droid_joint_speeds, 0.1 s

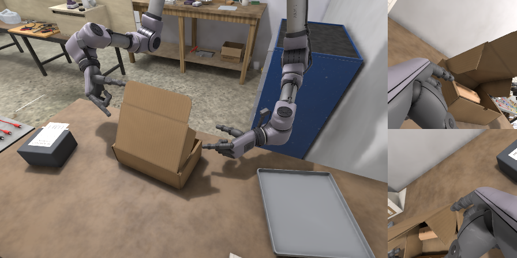R joints 13 12 101 55 -83 54, 526 -159 187, -15 92 -37, 84 -8 -54, 70, tips 15 -12 123, 26 103 125, 5 44 74, -11 40 66, -27 38 59. L joints -4 18 86 104 -52 -9, 449 159 84, 2 -98 -17, -100 -2 0, 71, tips 15 12 123, 26 -105 125, 5 -44 74, -11 -40 66, -27 -38 60. Torso joints 591. Base. Camera 892 303 561, -65 -32 -69, -44 90 1

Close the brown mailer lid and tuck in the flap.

[0.34, -0.06, -0.39, 0.16, -0.29, 0.55, 0.27, 0.000, 0.000, 0.000, 0.000, 0.000, 0.000, 0.000, 0.000, 0.000, 0.000, 0.000, 0.000, 0.000, 0.000, 0.000, 0.00, 0.00, 0.00, 0.00, 0.00, 0.00, 0.25, 0.000, 0.000, 0.000, 0.000, 0.000, 0.000, 0.000, 0.000, 0.000, 0.000, 0.000, 0.000, 0.000, 0.000, 0.000, 0.000, 0.000, 0.000, 0.00]
